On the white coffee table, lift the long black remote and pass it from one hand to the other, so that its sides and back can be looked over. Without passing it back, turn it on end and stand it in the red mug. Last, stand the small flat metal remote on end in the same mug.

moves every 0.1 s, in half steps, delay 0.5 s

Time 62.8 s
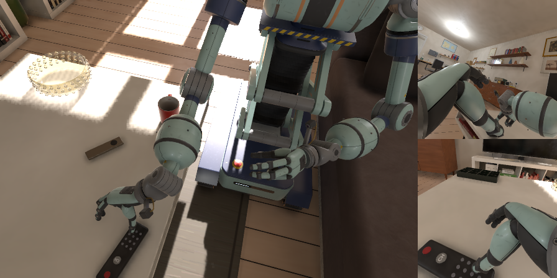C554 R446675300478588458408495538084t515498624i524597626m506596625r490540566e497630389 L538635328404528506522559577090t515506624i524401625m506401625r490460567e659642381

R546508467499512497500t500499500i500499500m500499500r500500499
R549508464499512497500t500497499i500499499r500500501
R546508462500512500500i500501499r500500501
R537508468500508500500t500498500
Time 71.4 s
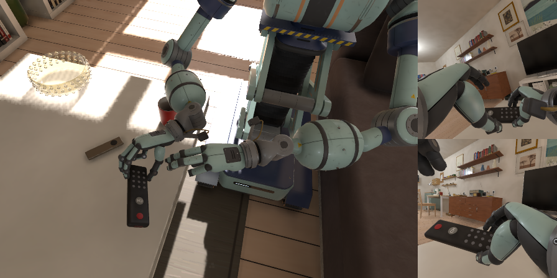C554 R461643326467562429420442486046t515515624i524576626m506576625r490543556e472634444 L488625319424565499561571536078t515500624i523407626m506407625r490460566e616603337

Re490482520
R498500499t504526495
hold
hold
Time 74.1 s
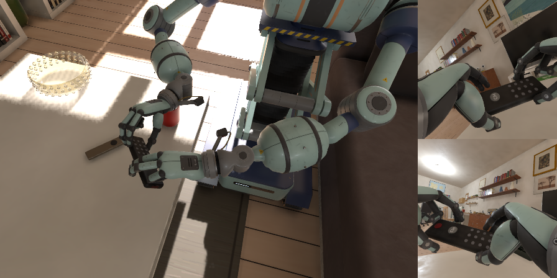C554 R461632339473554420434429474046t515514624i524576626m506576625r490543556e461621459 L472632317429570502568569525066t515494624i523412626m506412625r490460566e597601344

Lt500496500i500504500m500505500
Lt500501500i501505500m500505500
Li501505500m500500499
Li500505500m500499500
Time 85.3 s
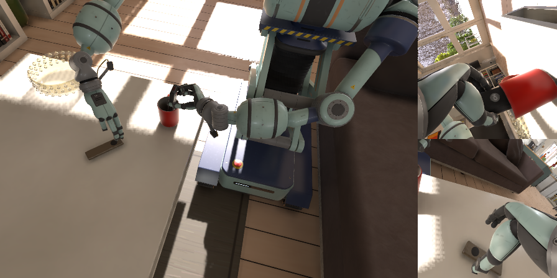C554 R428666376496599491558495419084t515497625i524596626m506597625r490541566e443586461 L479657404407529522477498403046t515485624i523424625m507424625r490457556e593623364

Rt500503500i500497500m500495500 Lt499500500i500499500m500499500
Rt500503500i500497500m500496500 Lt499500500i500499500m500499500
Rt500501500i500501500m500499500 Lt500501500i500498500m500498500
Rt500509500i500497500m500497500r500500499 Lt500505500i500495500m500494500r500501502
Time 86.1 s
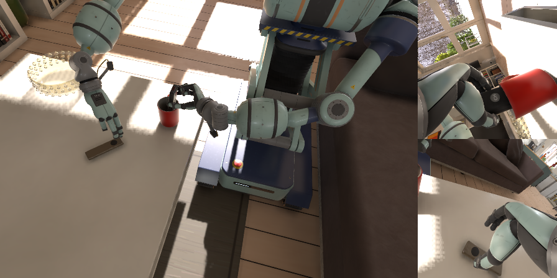C554 R428666376496599491558495419067t515505625i524588626m506587625r490541566e443586461 L479657404407529522477498403051t514488624i524422625m507422625r490457556e593622364

Lt500501500r500502504
hold
hold
Lr500500501
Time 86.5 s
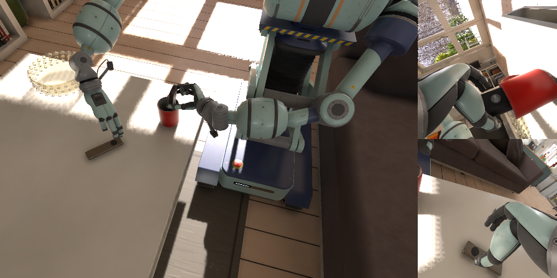C554 R428666376496599491558495419064t515508625i524588626m506586625r490541566e443586461 L479657404407529522476498403073t515498624i524410625m507410626r490458561e593622364

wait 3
L510494496
L530486491
R498516495 L550476484
R498530495 L564468476501498498500
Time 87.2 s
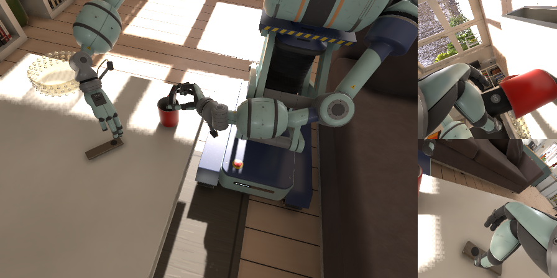C554 R428666376496599491558495419064t515507625i524586626m506587625r490541566e443586461 L479657404407529522477498403076t515499624i524408625m507408625r490460566e593622364

R497540497 L571464460500492494500
R497544497 L571466443500486489500
R497542497 L569468431500482485500
R497534497 L565472425501480483500
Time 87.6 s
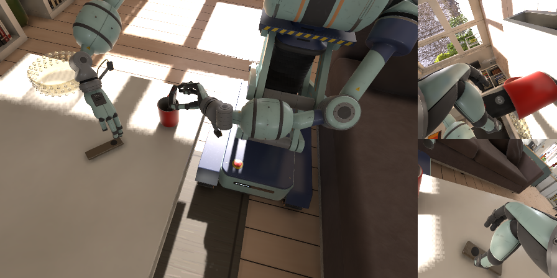C554 R428667376496599491558495419064t515507625i524586626m506587625r490541566e443587461 L485654402407529522477498403076t515499624i524408625m507408625r490460566e600622359

R499522497 L565472421501478483500
L565472421500478485500
L561472425500480485500
R497502497 L556476432500482485500
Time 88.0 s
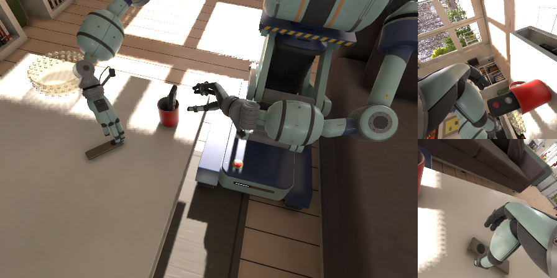C554 R427675376496599491558495419064t515507625i524586626m506587625r490541566e445594459 L500646391407536512486498401076t515499624i524408625m507408625r490460566e617615344

L542482446498486488500
L529488462499490491500
L513494479
L504500491
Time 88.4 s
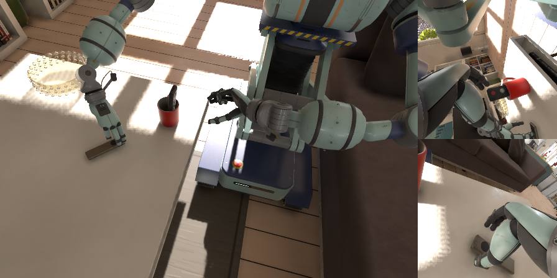C554 R428678376496599491558495419064t515507625i524586626m506587625r490541566e446596459 L514640374412547497503499400076t515499624i524408625m507408625r490460566e632601334

hold
hold
Rm500499500
R498506495t500503500i500497500m500497500
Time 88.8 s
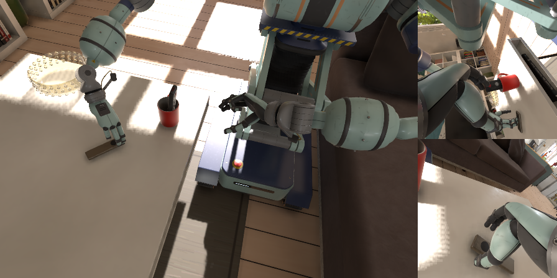C554 R427677376496599491558495419064t515507625i524586626m506587625r490541566e446596459 L522637366415552490511498401076t515499624i524408625m507408625r490460566e639592331

R498510495t500504500i500498500r500500499
R498514495500498500500t500499500i500501500m500499500
R496514494t500501500i500499500m500499500
R497514492t500507500i500496500m500496500
R498514495t500499500i500499500m500499500
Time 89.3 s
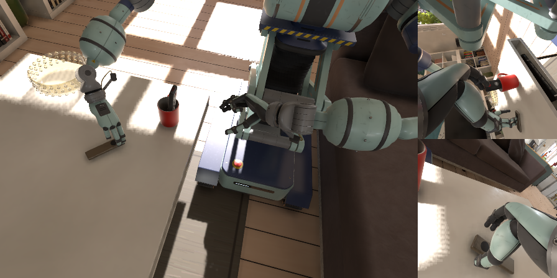C554 R427678376496599491558495419064t515507625i524586626m506586625r490541566e446596459 L522638366415552490510498401076t515499624i524408625m507408625r490460566e639592331

R498514495t500501500i500499500m500499500
R497514497t500498500i500501500m500501500r500500501
R499512497m500501500
R499512497
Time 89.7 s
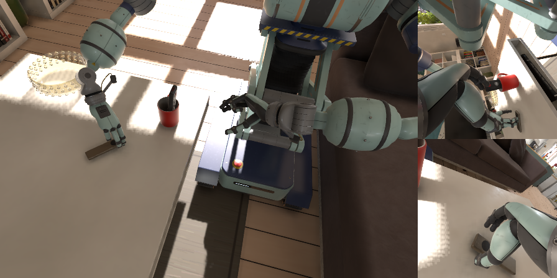C554 R427680375496599491559495419057t515511625i524583626m506583625r490541566e447599457 L522638366415552490510498401076t515499624i524408625m507408625r490460566e639592331

R499512497
R498514499
R498512499
R497512497
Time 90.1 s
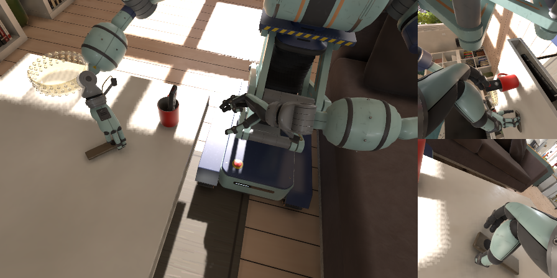C554 R427683375496599491559495419057t515511625i524583626m506583625r490541566e448601457 L522638366415552490510498401076t515499624i524408625m507408625r490460566e639592331

R499502497
hold
Rt499499499
hold
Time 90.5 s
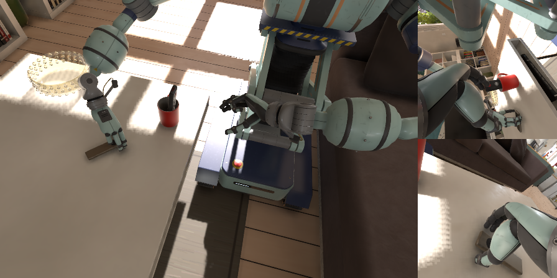C554 R427684375496599491559495419057t515511625i524583626m506583625r490541566e448602456 L522638366415552490510498401076t515499624i524408625m507408625r490460566e639592331

R497502497
hold
Rt500504501i500498500m500497500
Rt500506501i500495500m500495500
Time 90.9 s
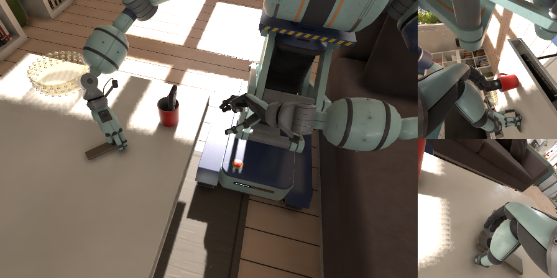C554 R427684375496599491559495419058t515510624i524583626m506583625r490541566e448602456 L522638366415552490510498401076t515499624i524408625m507408625r490460566e639592331

Rm500495500
Rt500504500i500495500m500495500
Rt500504500i500495500m500495500
Rt500504500i500494500m500495500
Rt500504500i500494500m500495500
Rt500505500i500494500m500495500
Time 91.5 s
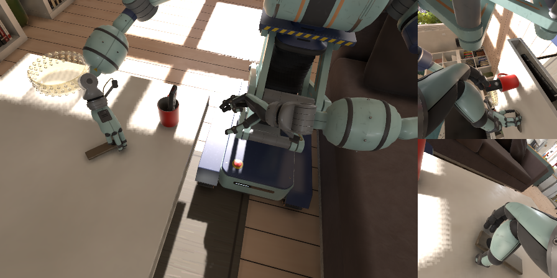C554 R427684375496599491559495419051t515514625i524580626m506580625r490541566e448602456 L522638366415552490510498401076t515499624i524408625m507408625r490460566e639592331

Rt500505500i500494500m500495500
Rt500505500i500494500m500495500
Rt500504499i500497499m500499499
Rt501512497i499495498m500496498r500500498
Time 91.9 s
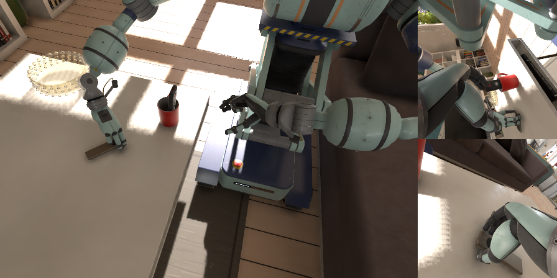C554 R427684375496599491559495419040t515518625i524573626m506573625r490541566e448602456 L522638366415552490510498401076t515499624i524408625m507408625r490460566e639592331

Rt502520495i499492497m500493497r500500497
Rt502522494i499490497m500491497
Ri499489498m500490497r500500497
Rr500500497
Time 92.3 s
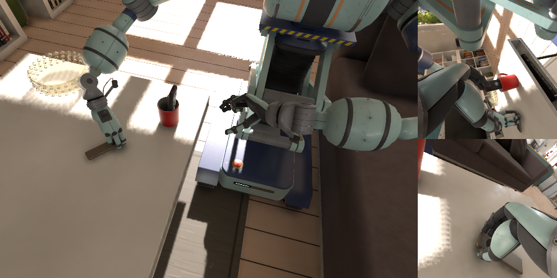C554 R427684374496599491559495419033t515521625i524568626m506569626r490541566e448602456 L522638366415552490510498401076t515499624i524408625m507408625r490460566e639592331

Rt502520495i498488497m499490497
Rr500500497
hold
R496498498502500496500i499489497r500501497
R496486498501504492500
